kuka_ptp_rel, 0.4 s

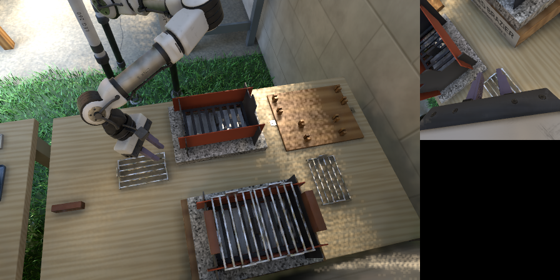R joints -52 107 97 116 103 97 -126, 730 68 140, 23 49 -84, 90 -44 -1, 29. Torso joints 630. Base. Camera 1037 148 824, -42 11 -90, 19 98 3

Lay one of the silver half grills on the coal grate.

PTP_REL {A1 15.83, A2 -1.12, A3 7.71, A4 -8.69, A5 -6.08, A6 6.23, A7 -20.72}
